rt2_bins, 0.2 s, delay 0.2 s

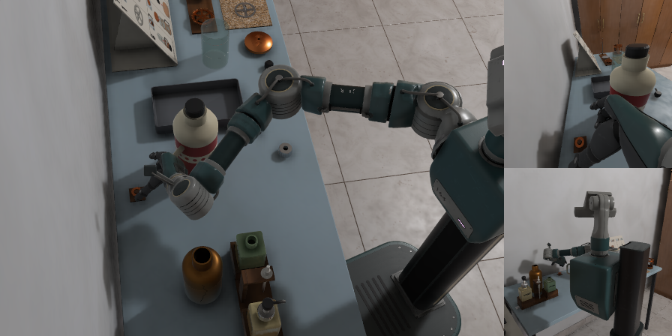R 660 -396 120, 54 -40 -74, -60 -80 0, 72, tips 15 -12 123, 15 106 124, 6 43 74, -10 40 66, -22 39 59. Base. Camera 805 332 1357, -27 -45 -85, -90 43 6

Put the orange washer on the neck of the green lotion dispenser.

0 130 125 110 128 128 128 117 128 134 128 128 121 128 128 128 128 128 128 128 128 128 128 128 128 128
